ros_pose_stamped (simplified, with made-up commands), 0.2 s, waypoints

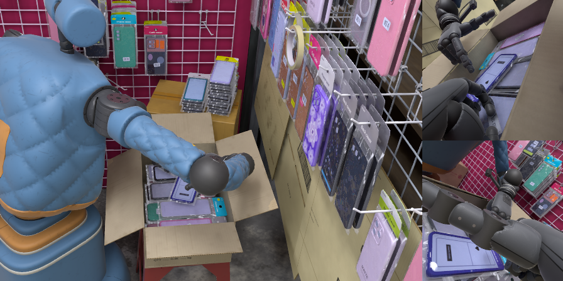R 418 -336 602, 4 28 -96, 10 95 28, 44, tips 125 10 37, 29 101 125, 6 41 65, -13 37 59. L 402 -170 554, 1 -13 -99, -18 97 -13, 5, tips 18 -33 105, 26 -64 108, 6 -44 69, -13 -41 62. Camera -500 -1155 1684, 61 52 -60, 68 -73 6
right_pose: {position: {x: 0.4179, y: -0.3359, z: 0.6020}, orientation: {x: 0.052, y: 0.989, z: 0.141, w: 0.010}}
right_gripper: {position: 0.0442}
right_thumb: {thumb_x: 0.1250, thumb_y: 0.0099, thumb_z: 0.0367}
right_index: {index_x: 0.0285, index_y: 0.1006, index_z: 0.1245}
right_middle: {middle_x: 0.0056, middle_y: 0.0405, middle_z: 0.0648}
right_ring: {ring_x: -0.0130, ring_y: 0.0373, ring_z: 0.0591}
left_pose: {position: {x: 0.4016, y: -0.1698, z: 0.5545}, orientation: {x: -0.092, y: 0.993, z: -0.067, w: 0.001}}
left_gripper: {position: 0.0049}
left_thumb: {thumb_x: 0.0181, thumb_y: -0.0327, thumb_z: 0.1052}
left_index: {index_x: 0.0256, index_y: -0.0643, index_z: 0.1082}
left_middle: {middle_x: 0.0056, middle_y: -0.0440, middle_z: 0.0689}
left_ring: {ring_x: -0.0132, ring_y: -0.0405, ring_z: 0.0617}

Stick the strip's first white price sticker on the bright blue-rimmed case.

right_pose: {position: {x: 0.4181, y: -0.3356, z: 0.6018}, orientation: {x: 0.052, y: 0.989, z: 0.141, w: 0.010}}
right_gripper: {position: 0.0444}
right_thumb: {thumb_x: 0.1255, thumb_y: 0.0100, thumb_z: 0.0367}
right_index: {index_x: 0.0286, index_y: 0.1005, index_z: 0.1245}
right_middle: {middle_x: 0.0056, middle_y: 0.0406, middle_z: 0.0647}
right_ring: {ring_x: -0.0130, ring_y: 0.0374, ring_z: 0.0590}
left_pose: {position: {x: 0.4015, y: -0.1699, z: 0.5541}, orientation: {x: -0.094, y: 0.994, z: -0.065, w: -0.002}}
left_gripper: {position: 0.0019}
left_thumb: {thumb_x: 0.0180, thumb_y: -0.0341, thumb_z: 0.1072}
left_index: {index_x: 0.0254, index_y: -0.0614, index_z: 0.1081}
left_middle: {middle_x: 0.0056, middle_y: -0.0440, middle_z: 0.0697}
left_ring: {ring_x: -0.0132, ring_y: -0.0406, ring_z: 0.0616}
